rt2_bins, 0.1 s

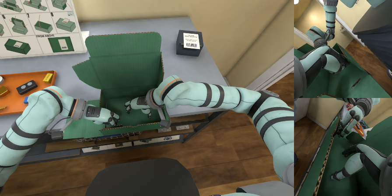R 363 -19 834, 1 1 -100, 37 93 1, 70, tips 13 -2 105, 18 81 105, 4 81 105. L 323 71 856, -5 -34 -94, 14 93 -35, 0, tips 12 -41 100, 22 -39 105, 2 -40 105. Base. Head -8 50. Camera 157 -11 1304, 50 -9 -86, -14 -99 2

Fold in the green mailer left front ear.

0 128 128 128 128 128 128 25 128 128 128 128 128 128 128 128 128 127 127 128 128 128 128 255 128 128 128 128 128 128 128 128 128 128 128 128 128 128
